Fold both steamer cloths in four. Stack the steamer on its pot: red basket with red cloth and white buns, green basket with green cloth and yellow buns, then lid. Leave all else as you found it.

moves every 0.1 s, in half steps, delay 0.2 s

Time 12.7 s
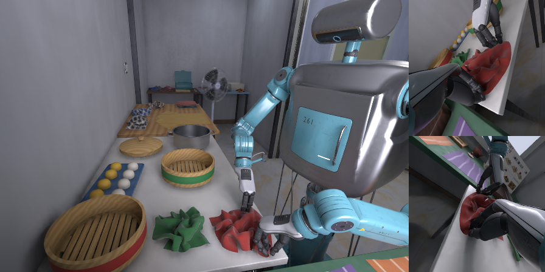C522 R541622390500600496494496400000t515538625i521554626m504551626e551583487 L549622349497600501589503455000t515463625i521449626m504448626e640591341

Rt502523492i498486494m501491496 Lt502474489i498517493m501509495
Rt504534486i497481491m501489494 Lt503467484i497521490m501512494
Rt505536485i497481491m501488494 Lt504467485m501510495
Rt505535485
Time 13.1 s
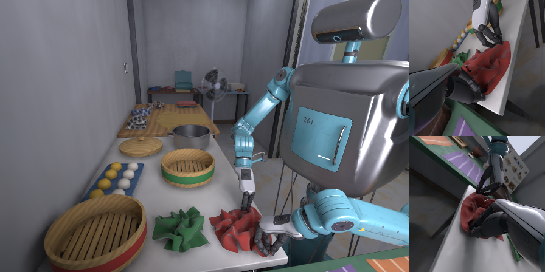C522 R541622390500600496494496400000t514538626i521548625m504549626e551583487 L549622349497600501589503455000t515463626i521451625m504450625e640591341

hold
hold
hold
hold
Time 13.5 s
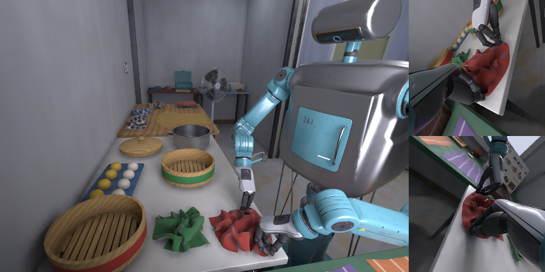C522 R541622390500600496494496400000t513543625i522544623m503549626e551583487 L549622349497600501589504455000t514462626i521452625m507450626e640591341

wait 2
R499492502500502500500 L500492500500498500500
R498478504500504500500 L499478502
R497468503498504499500 L496468500502496501500
R494464504498506499500 L496464500502496501500
R491460505497508501500 L493460501501496503500
